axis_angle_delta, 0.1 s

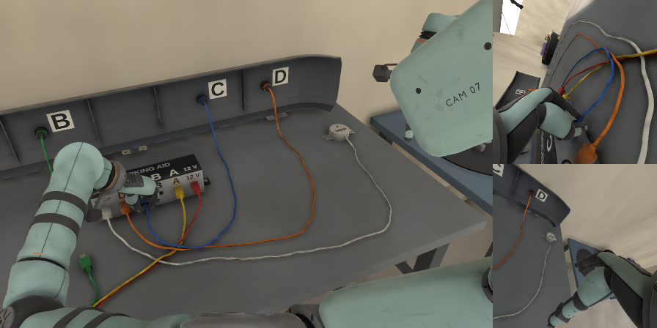R 448 -151 254, 0 0 -100, 84 -54 0, 81, tips 13 -10 103, 18 89 104, 3 90 105. L 579 345 38, 30 6 -95, -19 98 0, 2, tips 14 -28 104, 14 -48 105, 5 -37 58. Camera -78 255 619, 78 -16 -60, -21 -98 -2

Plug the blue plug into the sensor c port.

right position: 0.0 0.0 0.0
left position: 0.1 0.0 0.2; rotation: 0.81 -0.43 0.40 0.1; gripper: 1.6; thumb: -0.2 0.9 0.0; index: -0.1 -1.2 0.0; middle: 0.0 0.1 0.3
